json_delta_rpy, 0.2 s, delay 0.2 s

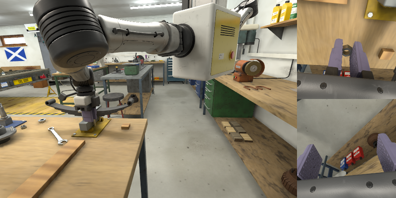R 275 -415 336, 0 0 -100, 0 -100 0, 94. L 246 494 126, 0 0 -100, 55 -83 0, 16. Base. Camera -347 710 383, 70 -65 -30, -69 -72 -4

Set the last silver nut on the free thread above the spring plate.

{"left": {"position": {"x": 28.4, "y": -14.6, "z": 7.7}, "rotation": {"roll": 0.0, "pitch": 0.1, "yaw": 14.0}, "grip": 0.00}}
